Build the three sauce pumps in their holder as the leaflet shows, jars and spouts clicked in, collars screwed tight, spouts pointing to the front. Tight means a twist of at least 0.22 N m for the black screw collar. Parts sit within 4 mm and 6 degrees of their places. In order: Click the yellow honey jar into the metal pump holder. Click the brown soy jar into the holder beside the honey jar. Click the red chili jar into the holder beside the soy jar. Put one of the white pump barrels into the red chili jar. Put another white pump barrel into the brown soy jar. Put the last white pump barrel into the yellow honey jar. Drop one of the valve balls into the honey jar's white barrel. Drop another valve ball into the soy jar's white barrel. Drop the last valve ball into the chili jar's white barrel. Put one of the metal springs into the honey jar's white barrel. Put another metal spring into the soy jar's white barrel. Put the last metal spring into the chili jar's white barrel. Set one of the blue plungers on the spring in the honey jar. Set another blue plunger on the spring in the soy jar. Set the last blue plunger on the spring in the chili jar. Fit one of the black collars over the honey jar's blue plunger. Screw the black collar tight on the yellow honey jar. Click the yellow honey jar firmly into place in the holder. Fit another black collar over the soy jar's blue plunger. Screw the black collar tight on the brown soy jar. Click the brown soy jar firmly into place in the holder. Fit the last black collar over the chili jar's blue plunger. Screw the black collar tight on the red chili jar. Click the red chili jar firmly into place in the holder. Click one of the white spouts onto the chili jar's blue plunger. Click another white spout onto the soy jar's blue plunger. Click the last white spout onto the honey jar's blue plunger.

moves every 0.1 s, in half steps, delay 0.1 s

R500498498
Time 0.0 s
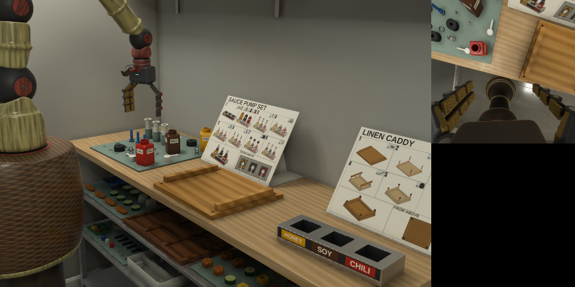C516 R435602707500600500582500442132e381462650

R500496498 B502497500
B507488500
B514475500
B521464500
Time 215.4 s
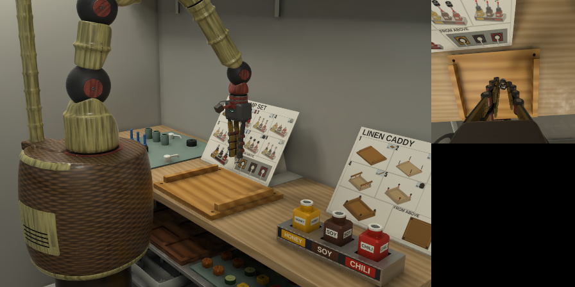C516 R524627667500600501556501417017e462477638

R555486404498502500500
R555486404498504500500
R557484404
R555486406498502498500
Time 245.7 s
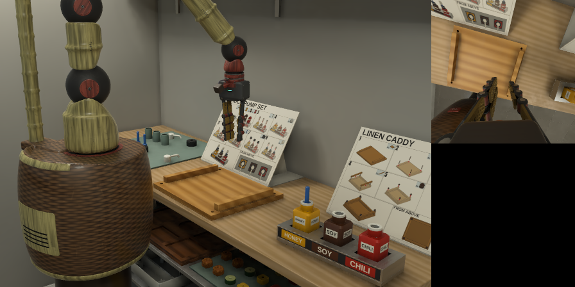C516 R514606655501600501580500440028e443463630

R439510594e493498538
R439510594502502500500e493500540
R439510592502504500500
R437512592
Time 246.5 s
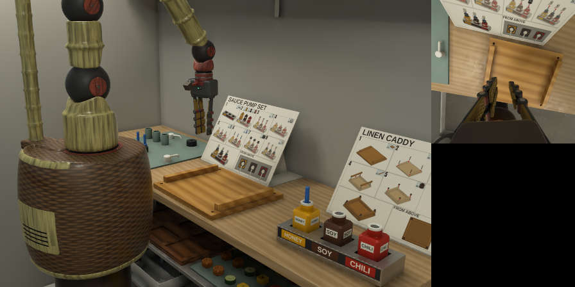C516 R489612695501600500577499436028e437465647

R439510592504502502500
R441510592504504502500
R439510592
R441510594502502500500
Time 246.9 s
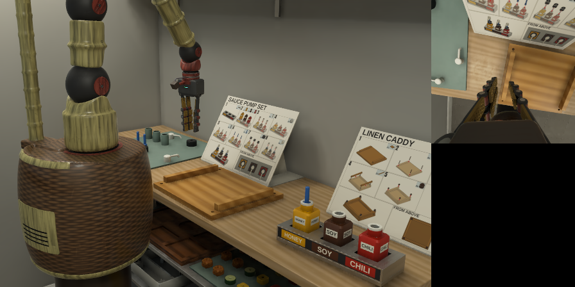C516 R476614715501600500575499434028e435468658

R441510592502502500500
R441510592502504502500
R441510592
R443510592502502502500
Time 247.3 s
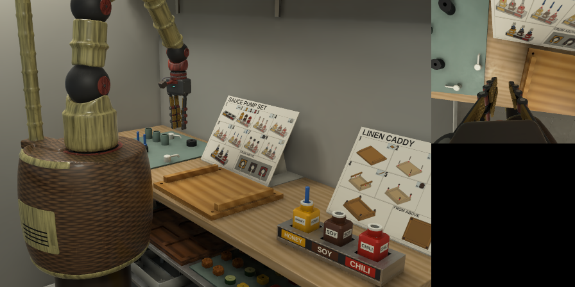C516 R463617735501600500574499433028e431473670

R443510592502504500500
R441510592
R441510592
R441510592502502502500
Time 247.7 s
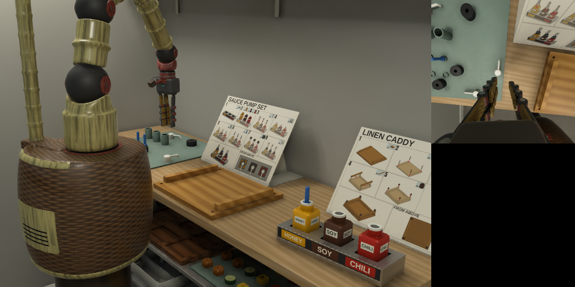C516 R451620755501600499573499431028e426480682

R443510592502504502500
R443510592
R441510592502504500500
R441508590
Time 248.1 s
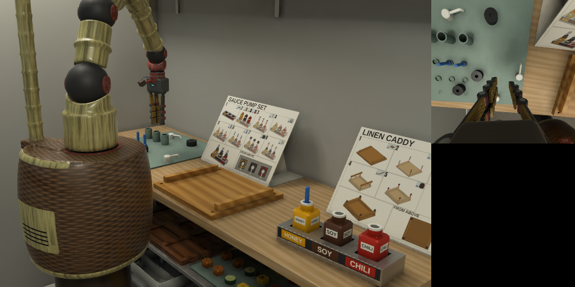C516 R438622775501600499571499430028e421489695

R441510590504502500500
R443510590504502502500
R443510590502504502500
R441508590
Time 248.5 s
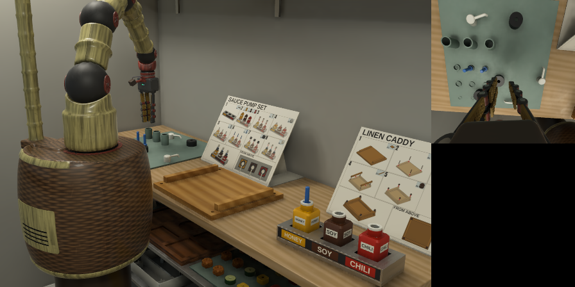C516 R426625794500600499570499428028e416502707

R441510590502504500500
R444514586
R450524577502502500500
R464536554
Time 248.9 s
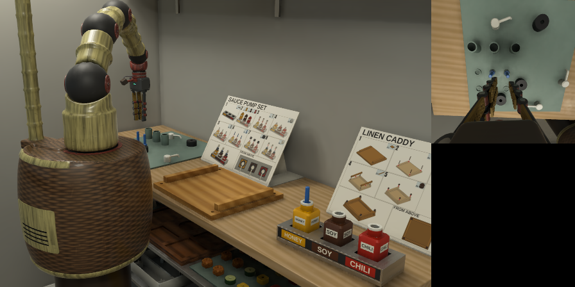C516 R413628814501600499568499427028e410520718

R484544523
R498536502
R504514494
hold
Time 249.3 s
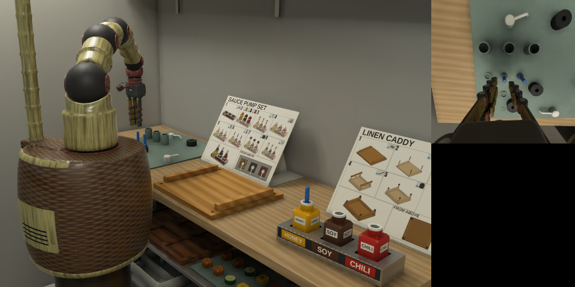C516 R410637819501600499568499426028e408527721

hold
hold
hold
hold
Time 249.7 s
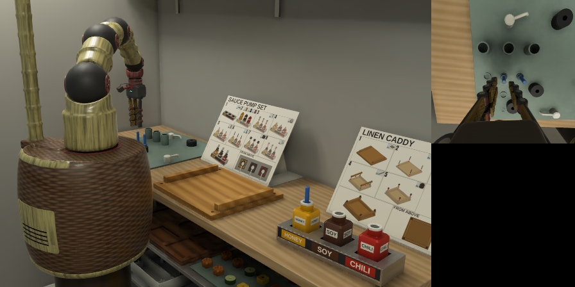C516 R410637819500600499568499426028e408527721

R504496494
hold
hold
hold
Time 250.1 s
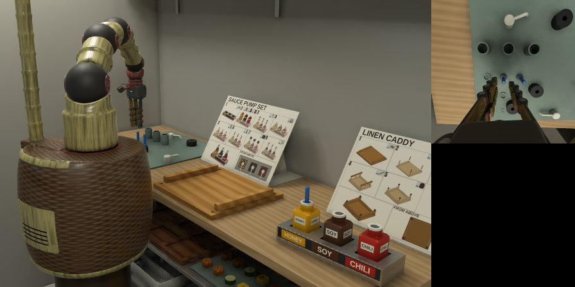C516 R410637819500600500568499426028e409527721

R499514492
R499532490
R499544490
R500540494
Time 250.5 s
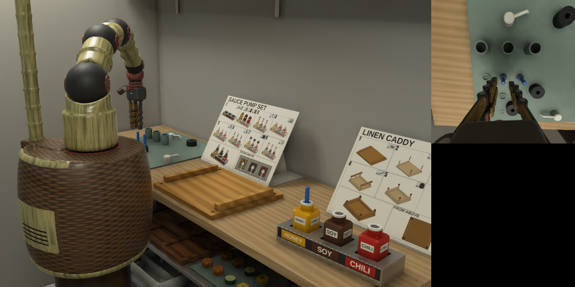C516 R410642818500600499568499426028e409530722

R500530496
R500520496
R500506496
hold
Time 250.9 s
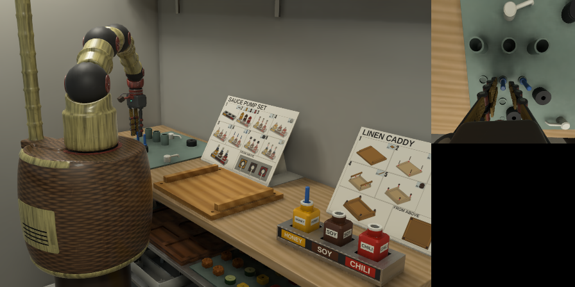C516 R410648818500600499568499426028e409533722

hold
hold
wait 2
R500496496502502500479
hold
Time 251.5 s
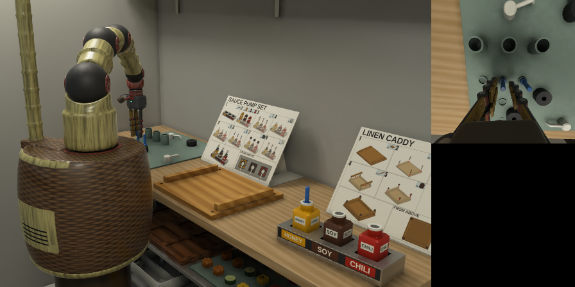C516 R410649818500600500567500426028e409533722

R500494496500500500500
hold
hold
hold
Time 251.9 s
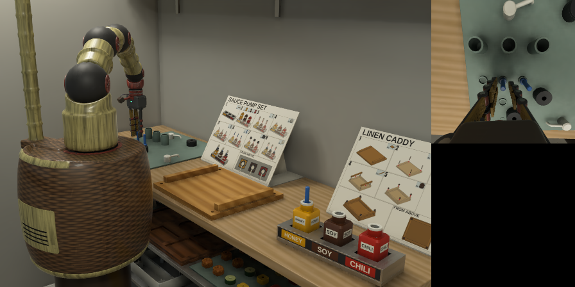C516 R410649818500600500567500426021e409533722

hold
hold
hold
hold
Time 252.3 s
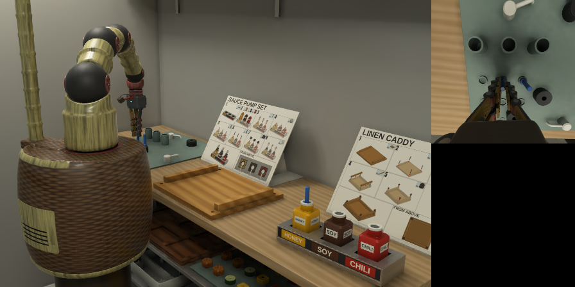C516 R410649818500600500567500426009e409533722

R500480496500500500497
R500454496
R505422492
R509402481
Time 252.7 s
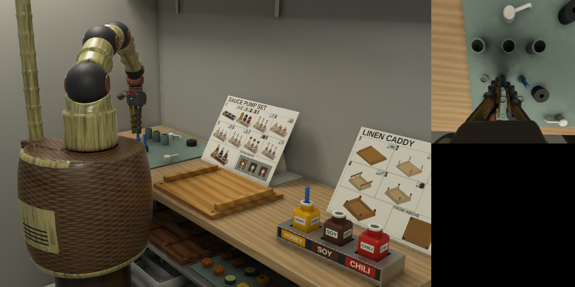C516 R410641818500600500567500426009e409527721

R523404462
R541424437500502500500
R554450416
R561466406498504502500
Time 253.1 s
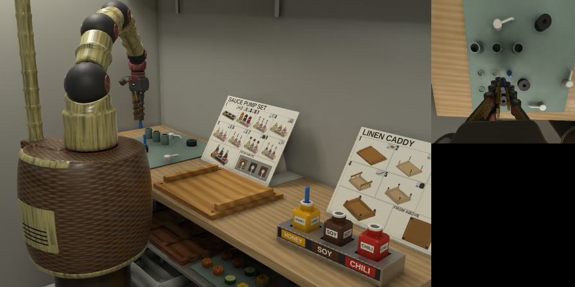C516 R418625806500600501567500425009e413507711

R561472404
R561474404498504500500
R559474404
R561474402498502500500
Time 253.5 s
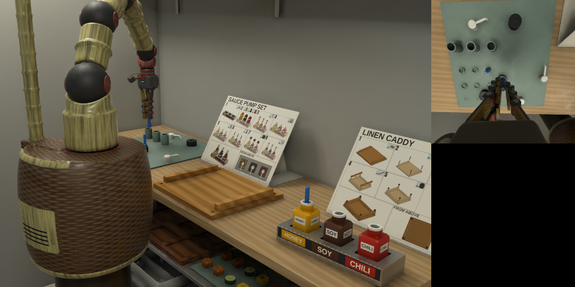C516 R431620787500600501565501424009e419492698

R561474402498502500500
R561474404498504500500
R561476406
R561476404498502500500
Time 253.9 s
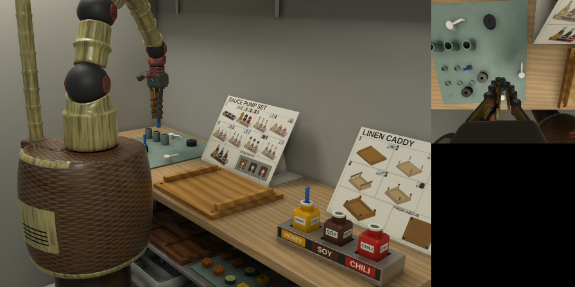C516 R443615767500600501563501423009e424481685

R563474404498502498500
R563474404498504498500
R561474404498504500500
R561474404
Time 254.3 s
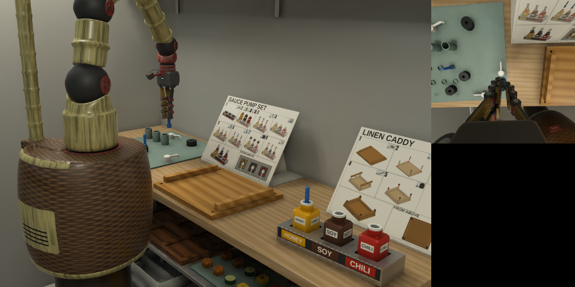C516 R456611747500600501562501421009e428473671

R561474406498502500500
R561476406
R563476404498504498500
R563474404
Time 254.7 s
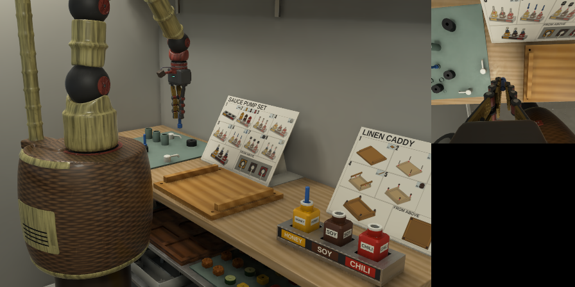C516 R469606728500600501560501420009e431467658

R563474404498504500500
R561474404
R563474404
R563474406498502498500
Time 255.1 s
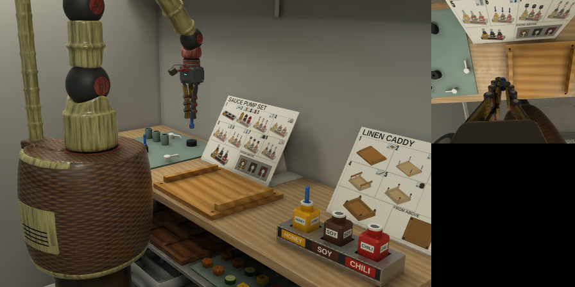C516 R482601708499600501559502419009e433462646

R563476406496504498500
R563480404
R563484404498502500500
R563488404498504500500
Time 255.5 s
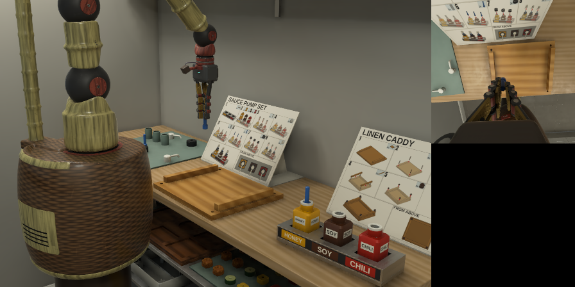C516 R495597688499600501557501418009e434460637

R563492404
R563496402498504498500
R563498402
R563500404498502498500
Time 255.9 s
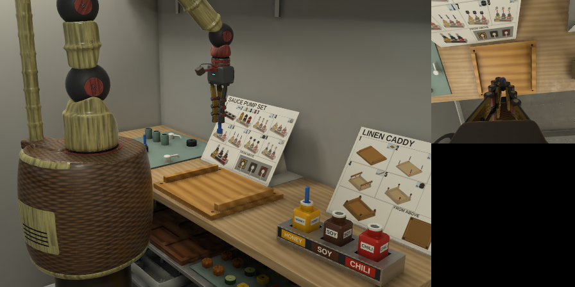C516 R508597668499600501555501416009e437460631

R563502404498502498500
R563502404496504498500
R563502404
R563502404498502498500
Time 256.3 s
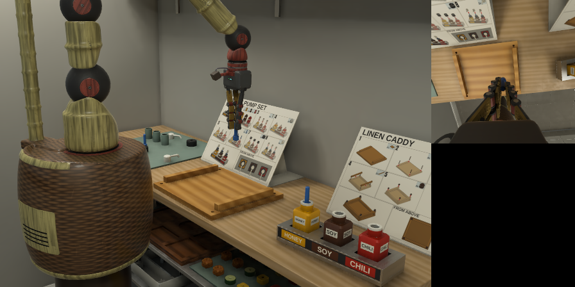C516 R522598648500600501553501415009e444462626

R561502404498504500500
R561502404
R561502404498502498500
R561502404498502498500
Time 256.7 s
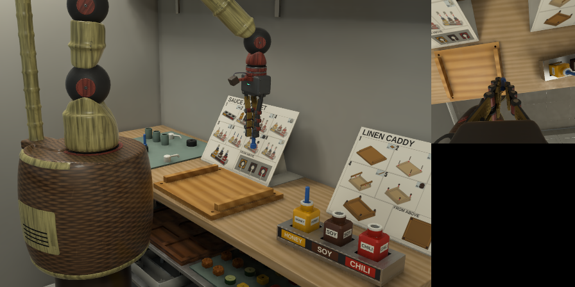C516 R535599628499600501551501414009e453465620

R561500404498504498500
R563502404
R563502404496502498500
R561502404496502498500
